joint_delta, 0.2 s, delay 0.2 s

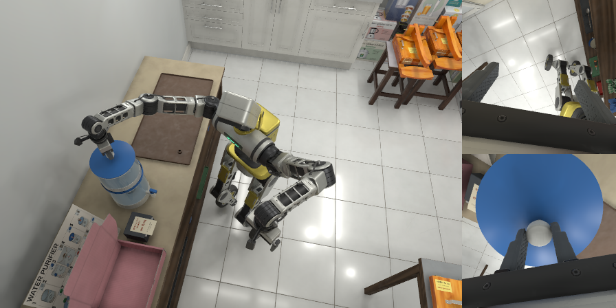R joints 108 35 -82 47 89 -113 -156, 554 -340 400, 0 0 -100, -20 -98 0, 34. L joints -7 137 20 79 136 -104 7, 370 400 508, 0 0 -100, 0 -100 0, 110. Torso joints 439. Base. Camera 693 566 1591, -38 -38 -85, -72 70 1

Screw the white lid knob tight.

R494502505504496501600466 L499500500500500500500500
